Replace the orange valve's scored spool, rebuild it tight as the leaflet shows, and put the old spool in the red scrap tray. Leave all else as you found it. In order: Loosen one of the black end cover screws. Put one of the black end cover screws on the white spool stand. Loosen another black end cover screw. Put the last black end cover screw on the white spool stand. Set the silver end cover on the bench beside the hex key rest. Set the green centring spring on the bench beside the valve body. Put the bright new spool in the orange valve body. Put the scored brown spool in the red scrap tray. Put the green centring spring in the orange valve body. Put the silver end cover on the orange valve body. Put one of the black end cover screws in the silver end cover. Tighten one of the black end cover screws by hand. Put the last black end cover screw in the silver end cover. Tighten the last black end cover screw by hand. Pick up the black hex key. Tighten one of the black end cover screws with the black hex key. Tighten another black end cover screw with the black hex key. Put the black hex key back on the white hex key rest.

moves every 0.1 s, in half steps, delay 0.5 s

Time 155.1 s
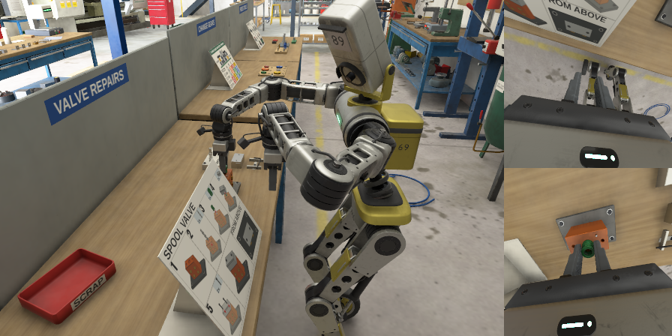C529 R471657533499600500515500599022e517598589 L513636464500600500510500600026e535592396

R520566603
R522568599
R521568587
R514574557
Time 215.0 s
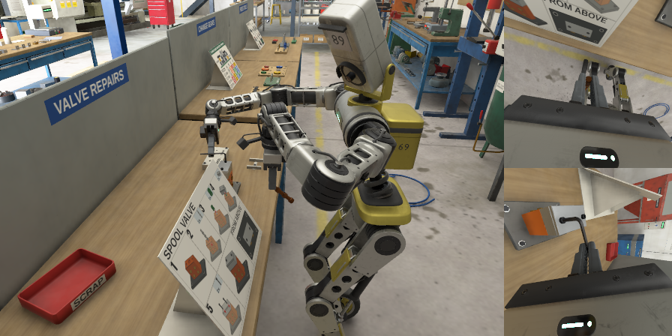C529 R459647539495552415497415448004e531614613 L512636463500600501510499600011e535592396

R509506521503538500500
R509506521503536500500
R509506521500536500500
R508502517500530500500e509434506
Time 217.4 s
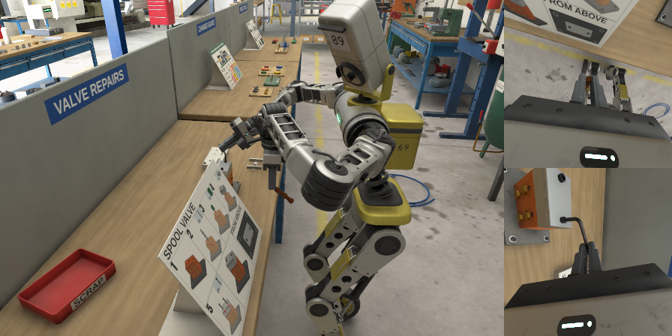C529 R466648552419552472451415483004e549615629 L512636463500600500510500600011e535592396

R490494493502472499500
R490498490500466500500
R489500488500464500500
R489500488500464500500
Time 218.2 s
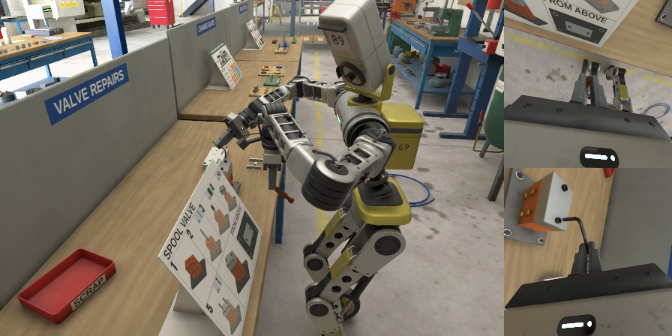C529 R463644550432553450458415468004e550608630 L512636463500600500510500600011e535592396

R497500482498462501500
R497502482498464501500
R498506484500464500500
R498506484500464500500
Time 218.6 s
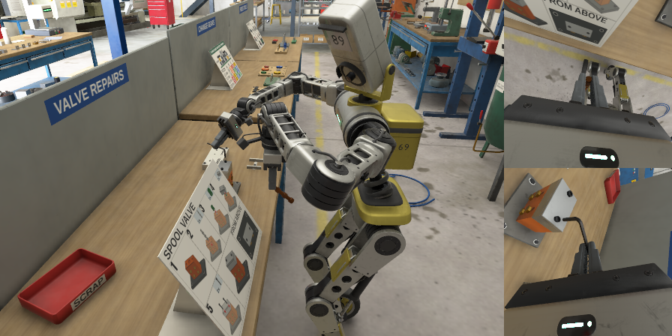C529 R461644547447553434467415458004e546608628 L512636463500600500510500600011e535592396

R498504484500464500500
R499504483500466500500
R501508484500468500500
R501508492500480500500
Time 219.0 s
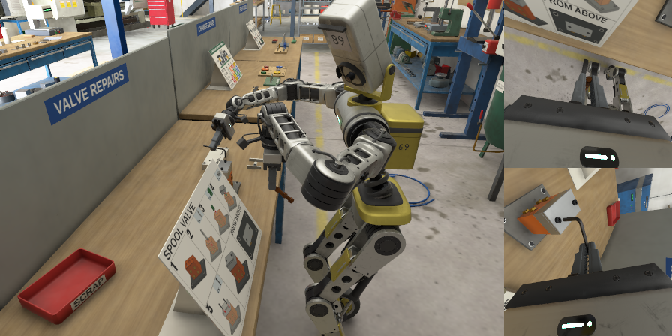C529 R460645544467553422480415451004e540614622 L512636463500600500510500600011e535592396

R500502497
hold
hold
R499502498507498502500 L500500500
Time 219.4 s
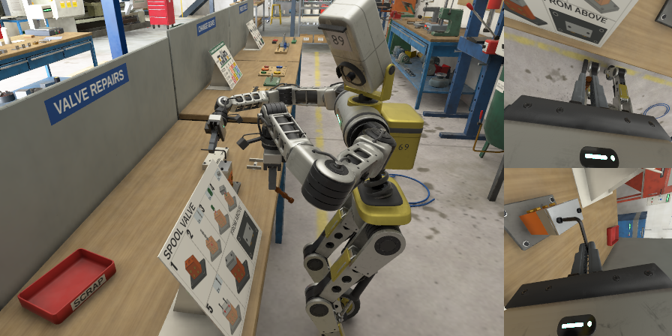C529 R460646540488553416493415448004e532616613 L512636463500600500510500600011e535592396

R499502496511496504500
R499504496508496504500
R500510497
R499510498
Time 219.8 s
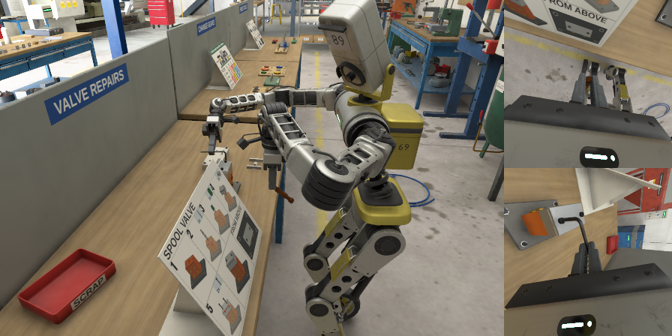C529 R460646540493552415496415448004e531617612 L513636463500600500510500600011e535592396

R499504496
R500500497
R506500501
R504500505
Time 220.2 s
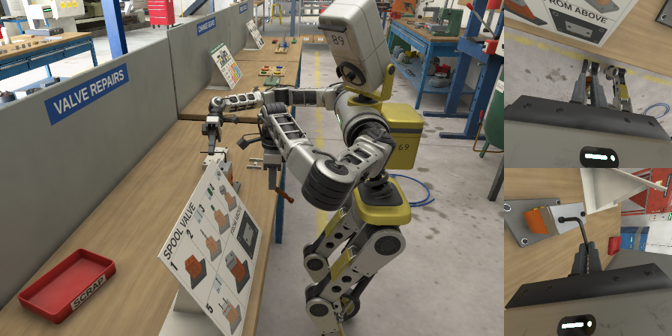C529 R459647539494557418499418443004e530615611 L512636463500600500510500600011e535592396

R500500507
R498500504
R494500499
R495500496
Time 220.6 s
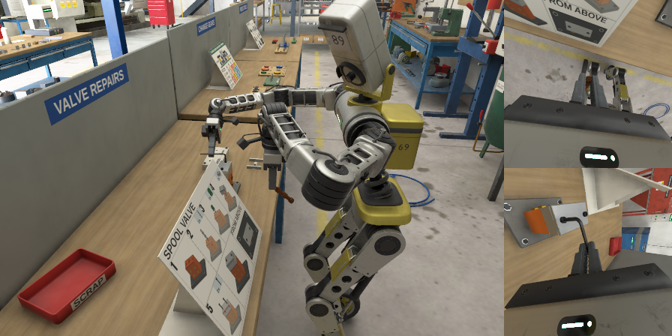C529 R459648539494557418499418443004e530616611 L512636463500600500510500600011e535592396

R498500497501504502500
R501502504500518503500
R502502516498532501500
R501502522500536500500
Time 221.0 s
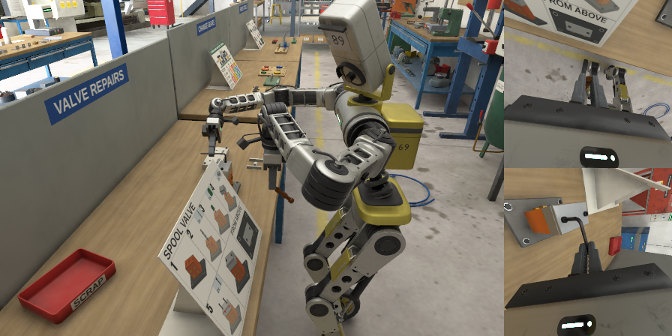C529 R459648539494557418499418443004e530616611 L513636463500600500510500600011e535592396

R501502522502534499500
R503502520502534499500
R505502524502536499500
R507504525500536497500e527468529
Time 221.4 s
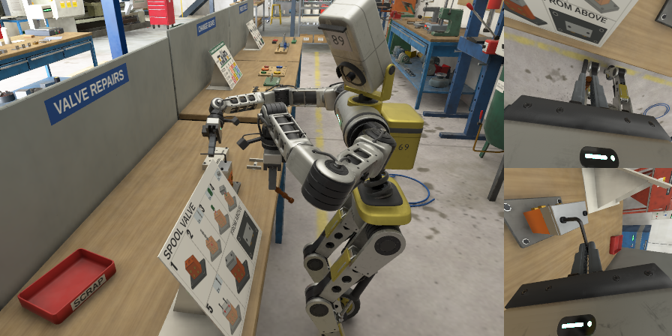C529 R459648540487557419495418444004e534616616 L512636463500600501510499600011e535592396

R509504526499534496500
R511504527499536496500
R513504527502536496500
R516504528501534494500
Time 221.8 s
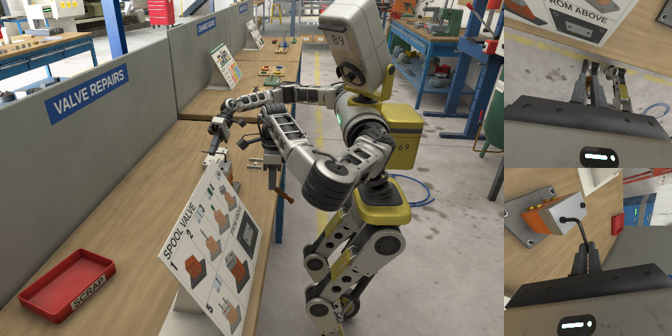C529 R459648543466556425481418447004e540613623 L512636463500600501510499600011e535592396

R519504525499534496500
R521504524499536496500
R523504523499534496500
R519502518499522496500
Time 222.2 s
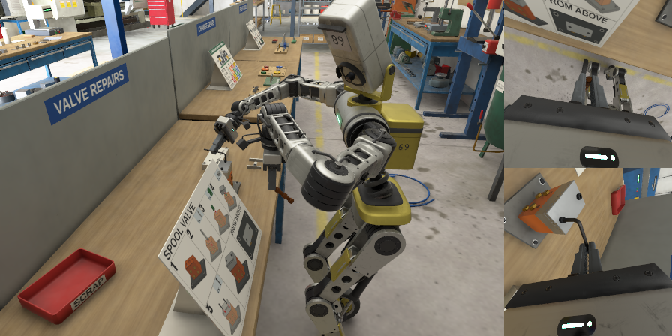C529 R460648546447555436469417454005e545605627 L512636463500600501510499600011e535592396

hold
hold
hold
R503504500501486494500
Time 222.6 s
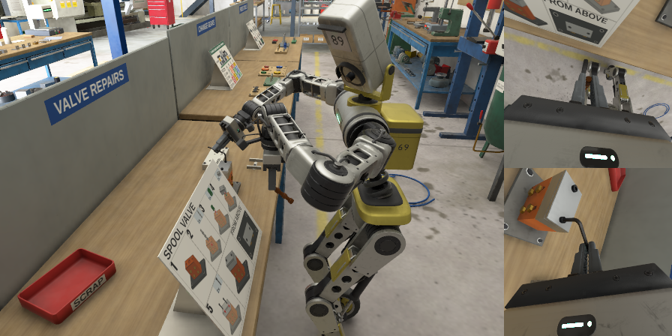C529 R462648549432555451459417463004e548606629 L512636463500600501510499600011e535592396

R495502494501474494500e488462494 Le500500500
R494498492500476497500
R495490494500484500500
R496482495500490500500
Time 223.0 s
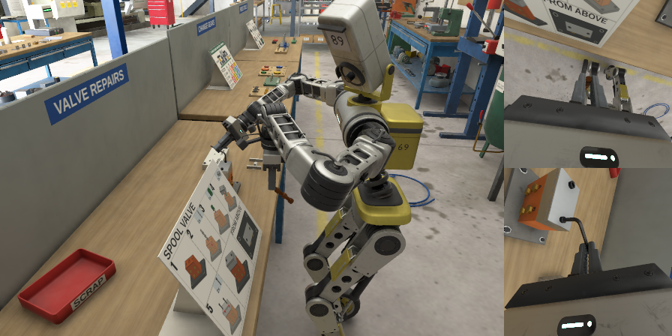C529 R463648550430555455457417466004e548607629 L512636463500600501510499600011e535592396

R498480497500494500500
R495486496500486500500
R493494490502474499500e490518493
R492498483500466500500
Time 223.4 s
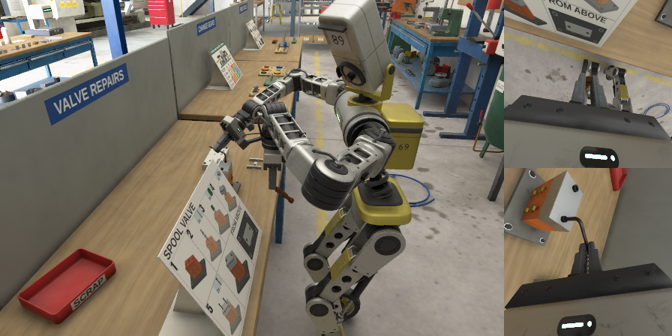C529 R462648549439557445460418460004e546601628 L512636464500600500510500600011e535592396

R493500478500464500500
R493500470498466501500
R494500462498466501500
R493500455501466502500
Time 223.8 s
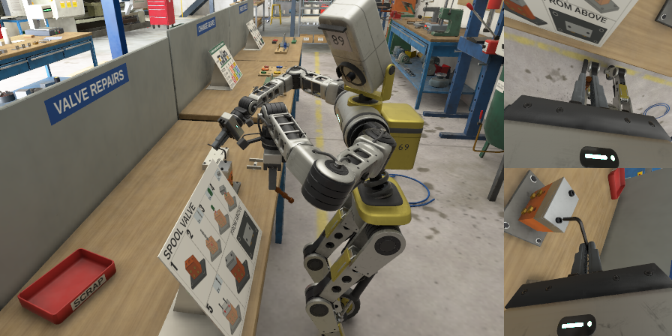C529 R461644548444557439464418456004e545601627 L513636463500600500510500600011e535592396

R492500450501466502500
R494500449500466500500
R495502451500466500500
R496504455500466500500
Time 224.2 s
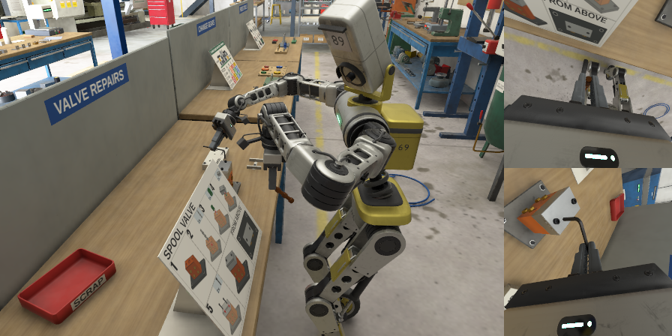C529 R459644542462557427476418449004e539608622 L513636463500600500510500600011e535592396

R498508458500466500500
R500506467500466500500
R503502475500466500500
R504504482502466499500
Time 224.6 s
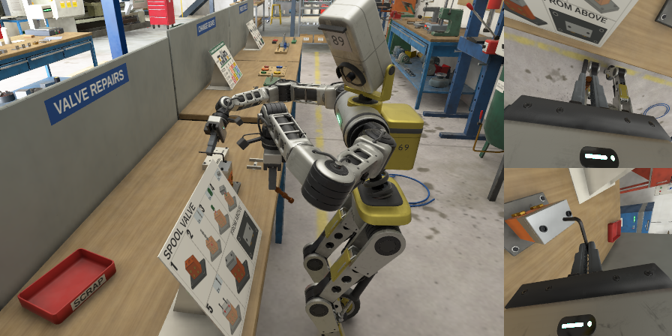C529 R458644531482557420491418444004e529612611 L512636463500600500510500600011e535592396

R505508484502468499500
R504506489500480500500
hold
hold
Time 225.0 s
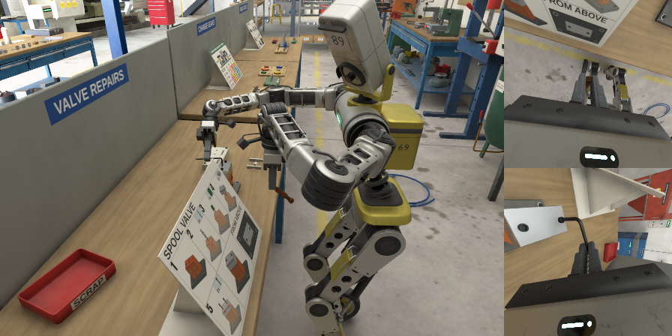C529 R458645524501556417504417444004e522613600 L512636463500600500510500600011e535592396

hold
R498506501501498502500
R498508501501498504500
R499508498501498504500
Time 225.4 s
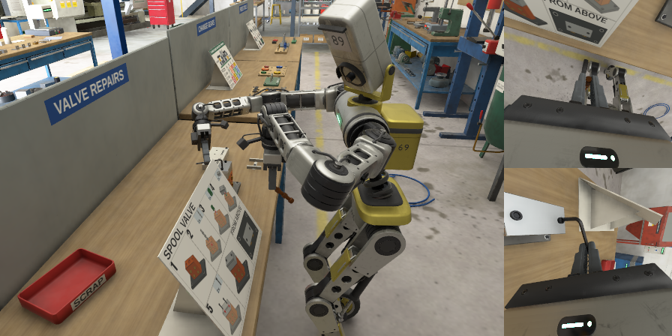C529 R458647520519556420516418446004e517613587 L512636463500600500510500600011e535592396

R498504497
R502504499
R504504502
R502504506
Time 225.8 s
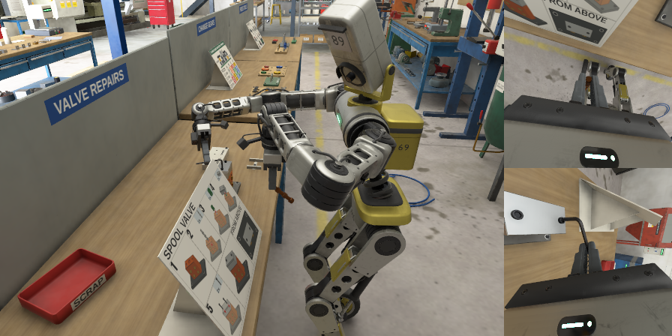C529 R458647521519557420516418446004e517613586 L512636463500600500510500600011e535592396

R500504510
R498504507
R496504501
R496504498
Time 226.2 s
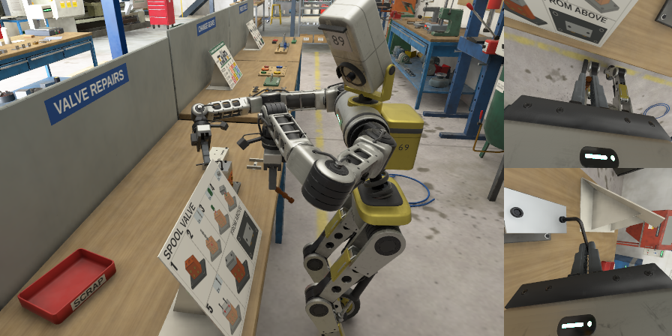C529 R458647520518557420518418445004e517613587 L512636463500600500510500600011e535592396

R498504497501504502500
R496504505501518502500
R497504515500532503500
R495504524498540501500
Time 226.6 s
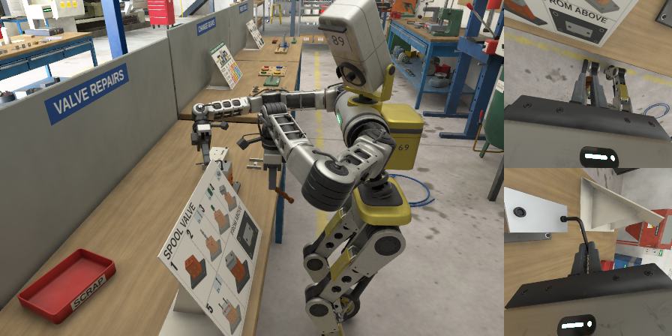C529 R458647521519557420518418446004e517613586 L513636463500600500510500600011e535592396

R495504526500540500500
R497504525502540499500
R497504525502540499500
R498504524502540499500
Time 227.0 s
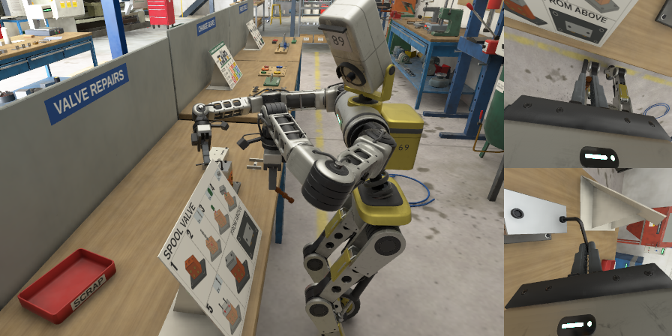C529 R458648521512557419514418444004e520614594 L513636463500600501510499600011e535592396

R501504524503540498500e526468543
R504504525503538498500
R507502525502538499500
R508502527500538497500
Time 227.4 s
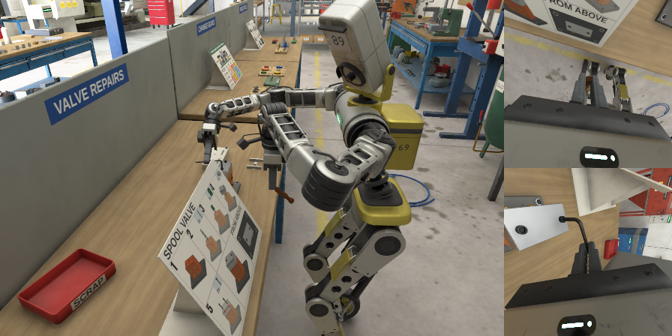C529 R457648525487556419497418443004e527614608 L512636463500600501510499600011e535592396

R509502528500536497500
R511502527502532496500e514438512
R513504523501530494500e512458509
R516504521501530494500e513494513
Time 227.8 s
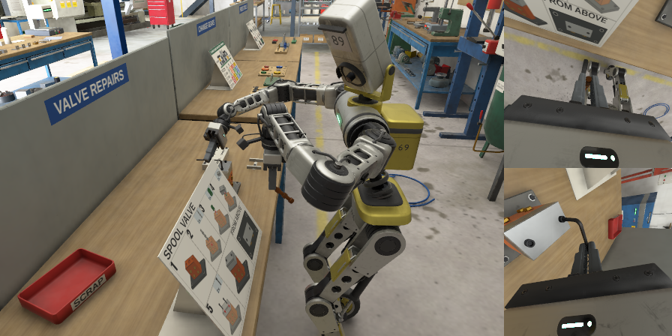C529 R457648528464557426482418446004e532607616 L512636463500600501510499600011e535592396

R519504521501534494500e515526519
R520504523499536496500e515538519
R521502521499538496500e508530511
R523502520499538496500
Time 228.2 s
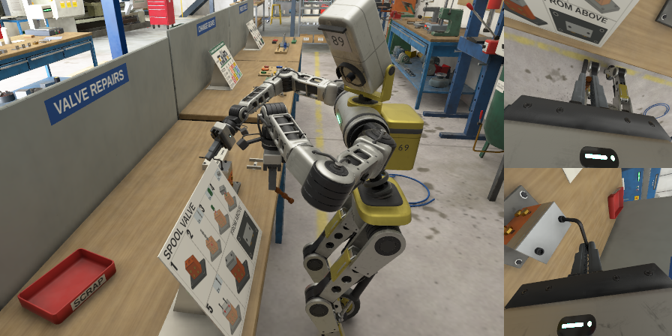C529 R458648532446556437469418452004e534596618 L512636463500600501510499600011e535592396

R523502517499538496500
R522502516499530496500
R516502511499516496500
hold
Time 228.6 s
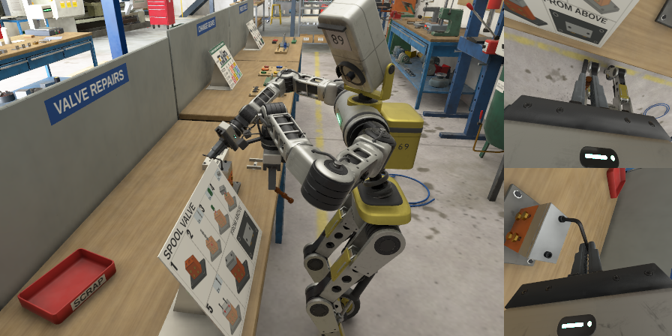C529 R460648535432556452459417462004e536603620 L512636463500600500510500600011e535592396

R512500506499504496500
hold
hold
R502500499499486496500
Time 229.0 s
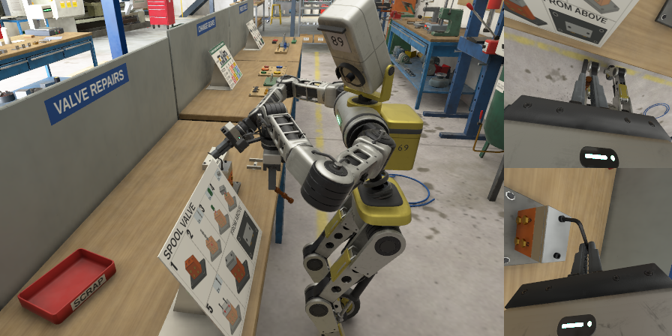C529 R462648537423556468451417472004e535607619 L512636463500600501510499600011e535592396

R495498494499472496500
R494492492499472498500
R497486492500480500500
R498482497
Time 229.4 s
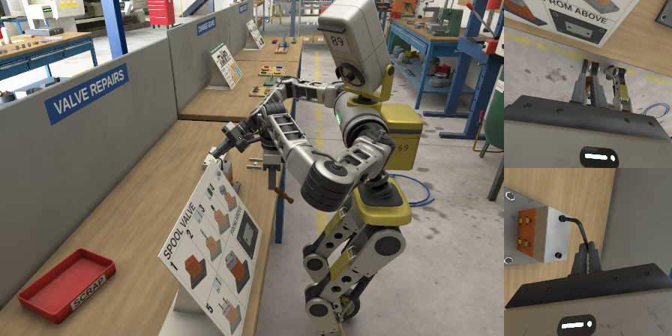C529 R462648537423556469451417473005e535607619 L512636463500600501510499600011e535592396

R498482497500494500500
R495488494500484500500
R492496489500472500500
R490498487500466500500
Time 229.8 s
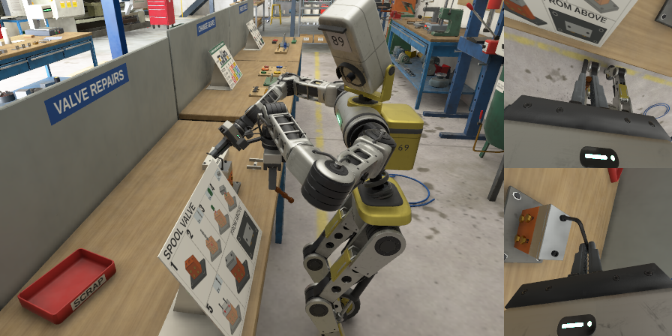C529 R461647536431557456455418464004e537604621 L513636463500600500510500600011e535592396

R492498489500466500500
R492498489500468500500e490502490
R492500486500468500500e490530493 Le500498500
R495502484500464500500e487544490
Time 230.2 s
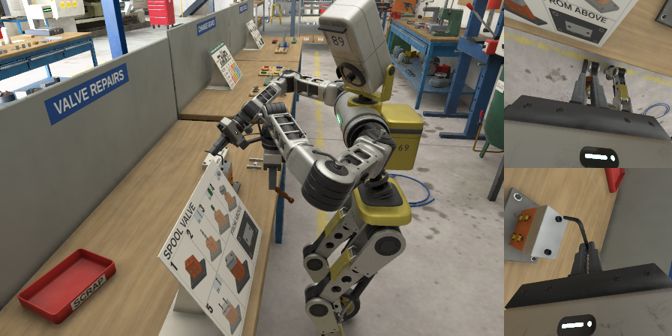C529 R460644534437558448459418459004e537600620 L513636463500600500510500600011e535592396

R498500484498464501500
R498498484498464501500
R498500484500464500500
R499502483501464502500
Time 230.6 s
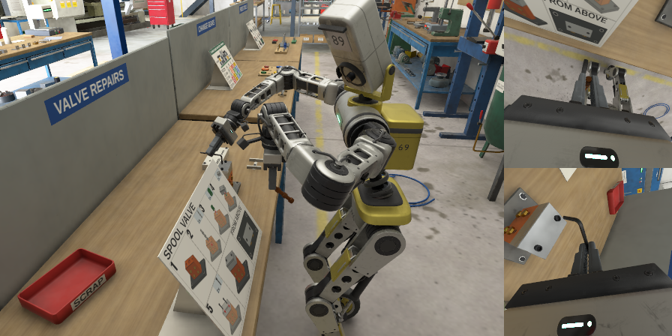C529 R458644532451558434470419450004e534599618 L512636463500600500510500600011e535592396

R501506482501464502500
R501506482500464500500
R501504484500464500500
R501504484500466500500
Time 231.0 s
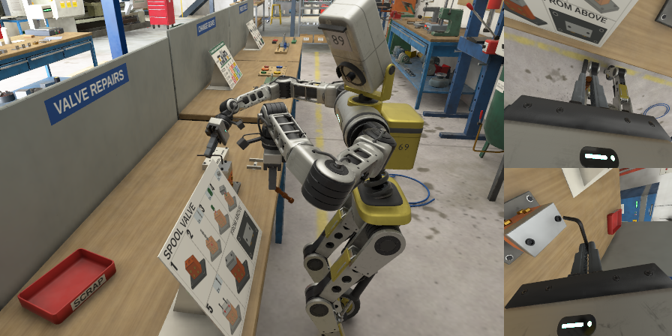C529 R457644528471557423484418445004e531608614 L513636463500600500510500600011e535592396

R503508485500466500500
R504508489500476500500
hold
hold
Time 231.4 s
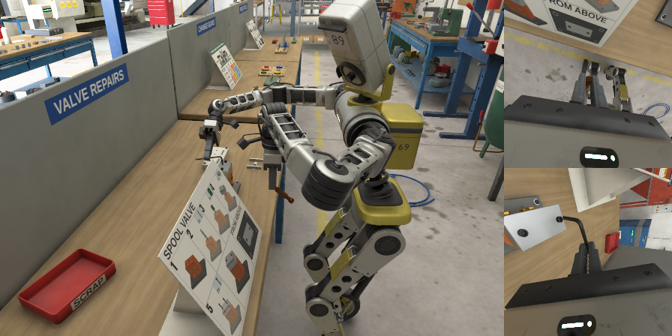C529 R457645525492557418500418442004e525612604 L512636463500600500510500600011e535592396

R502498493507492512500
R503498485513486523500
R503504488509490518500
R502508496
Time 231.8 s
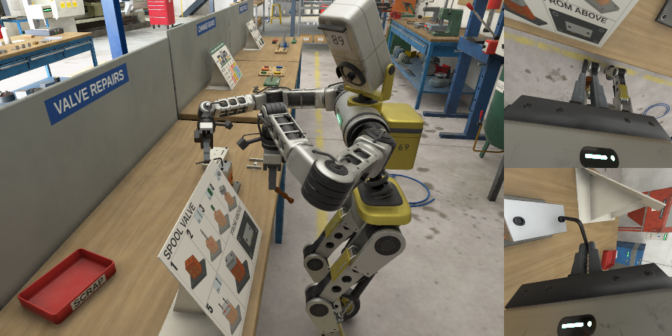C529 R458646522506557418510418444004e521613596 L512636463500600500510500600011e535592396

R499508498
R499504496
R503502498
R504502502
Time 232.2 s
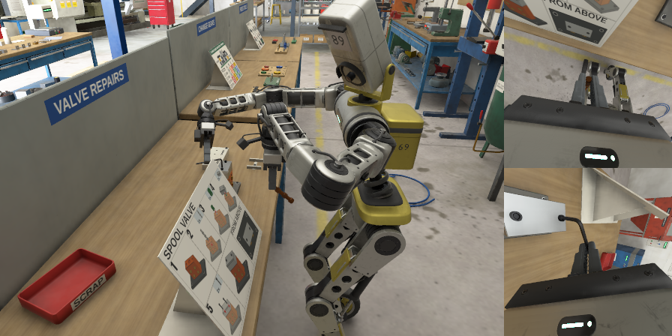C529 R458646520505563422523423440004e520611596 L513636463500600500510500600011e535592396

R503502508
R502502509502498499500
R498502507
R495502504
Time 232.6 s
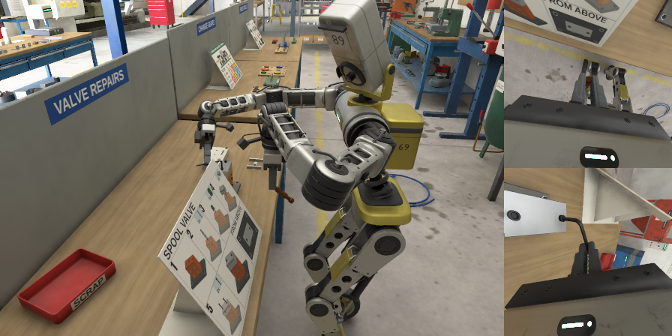C529 R458647520505562422523423440004e520612596 L512636463500600500510500600011e535592396

R497502500
R499502498501502502500
R499504506501516502500
R498504517500530500500
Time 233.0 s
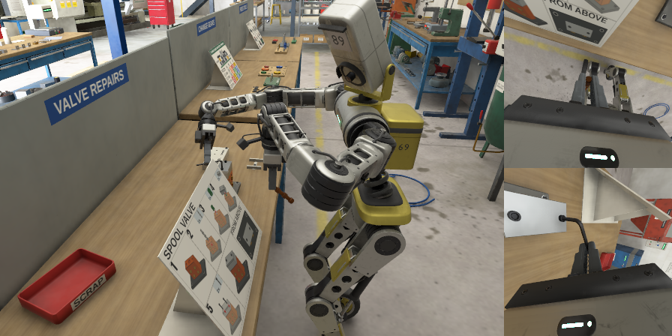C529 R458647520505562422523423440004e520612596 L513636463500600500510500600011e535592396

R495502524500536500500
R495500524500534500500
R497500522502532499500
R497502525502532499500
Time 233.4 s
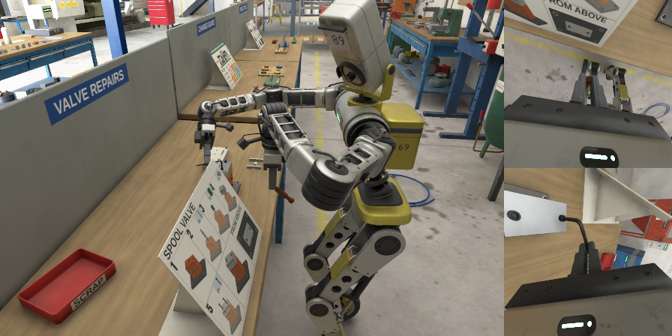C529 R458647520501563422520424439004e521612597 L512636463500600501510499600011e535592396

R497502530500534497500
R498502534502534496500
R500504530504524495500
R502512519504510495500
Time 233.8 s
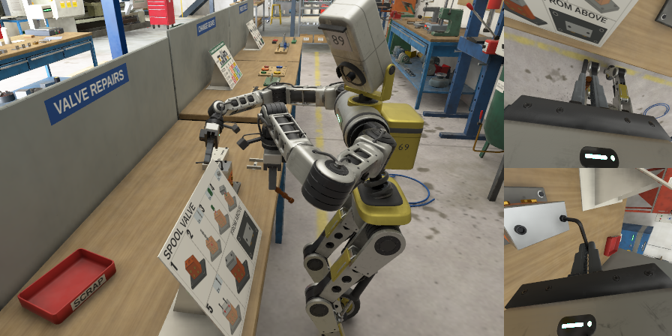C529 R457648524482562424505423436005e526611607 L513636463500600501510499600011e535592396

hold
hold
hold
R499500498498490494520
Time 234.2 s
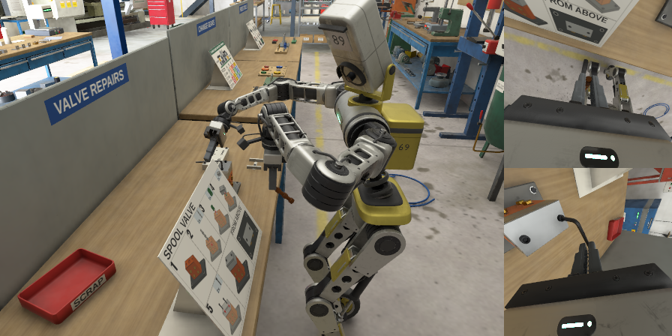C529 R457648529466562429492423437000e531607614 L513636464500600500510500600011e535592396

R496500495494480489500
R497500492492466483500
R497498490490454477500
R497496490489456478500
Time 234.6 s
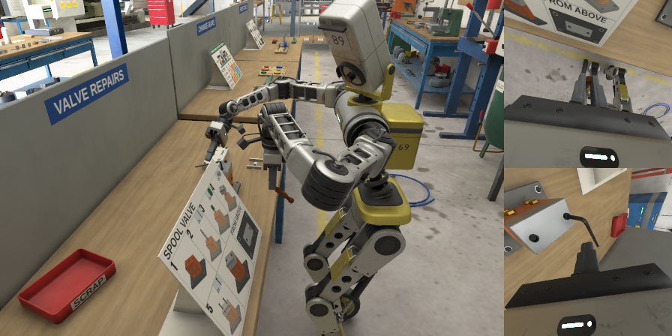C529 R457648529466562429490423437000e531607614 L513636464500600500510500600011e535592396

R497496492491464482500
R498498497493468485500
R498498497493474488500
R499500498496482491500
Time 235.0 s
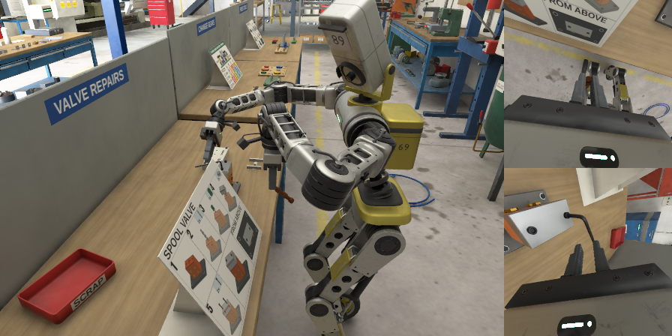C529 R457648528486561422495421439020e527611609 L513636464500600500510500600011e535592396

R500498500498488494500
hold
R500500500502498499500
hold
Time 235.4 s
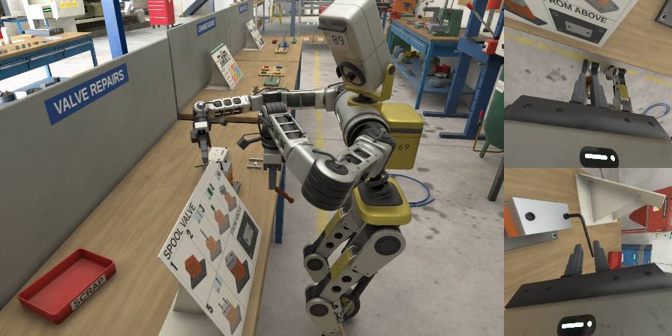C529 R456647526519554418501417445020e516612585 L512636463500600500510500600011e535592396

hold
hold
hold
hold
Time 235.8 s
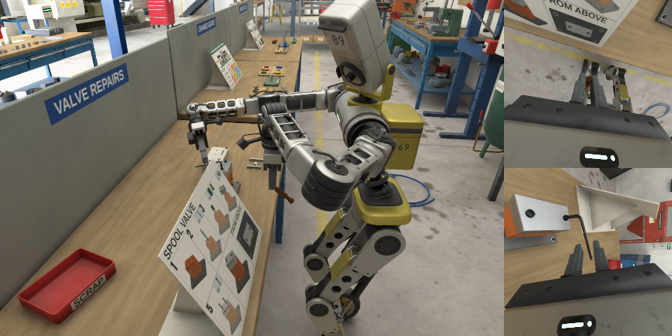C529 R456647526525553419502416446020e514611572 L512636463500600500510500600011e535592396

R502508489499500498493
R506514478
R508518474499502498500
R507514480
R503508488
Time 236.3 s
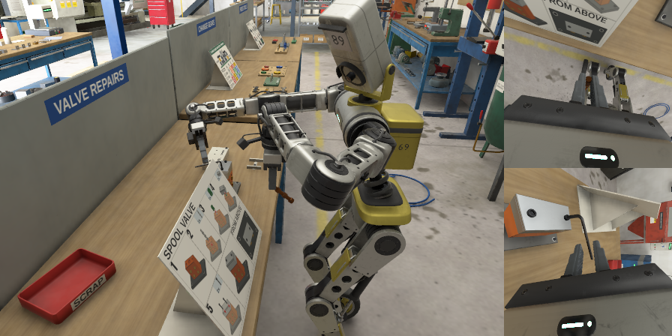C529 R456647526525553419502416445020e514611572 L512636463500600500510500600011e535592396

hold
hold
hold
R500500500500500500487
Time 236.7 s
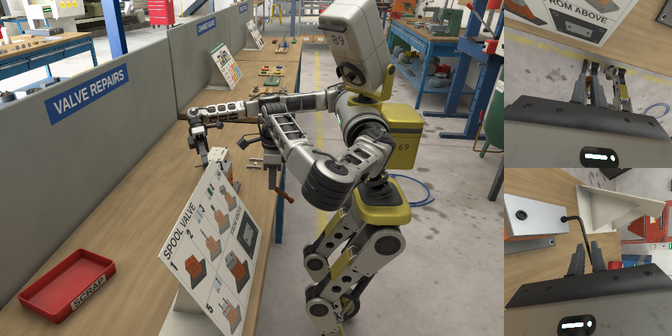C529 R457650521525552419500416446013e515613575 L512636464500600500510500600011e535592396

hold
hold
hold
hold
hold
